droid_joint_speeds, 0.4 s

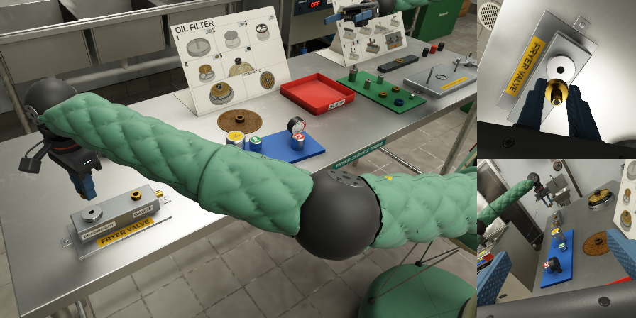R joints -30 122 41 124 39 24 -88, 656 -127 280, 27 96 -7, 91 -28 -31, 110. L joints -45 121 41 62 -67 92 83, 801 784 130, 0 -1 -100, 100 -2 0, 24. Torso joints 469. Base. Camera 221 1031 657, 46 -63 -63, -80 -59 1

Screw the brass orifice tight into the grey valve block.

[0.00, 0.00, 0.00, 0.00, 0.00, 0.00, 0.00, 0.00, -0.02, 0.00, -0.02, -0.01, 0.01, -0.02, 0.02, 1.00, 0.000, 0.000, 0.000, 0.000]
